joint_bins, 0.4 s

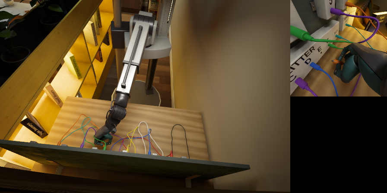R joints 18 76 155 -29 -47 103, 742 -279 45, 51 12 -85, -6 -98 -18, 0, tips 16 36 105, 21 57 103, 7 33 70, -8 29 64, -17 31 56. Torso joints 705. Base. Camera 1011 -161 899, -57 15 -81, 12 99 9

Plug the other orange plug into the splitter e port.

125 131 148 125 113 152 1 128 126 129 128 130 130 128 128 128 128 128 128 128 128 128 128 128 128 128
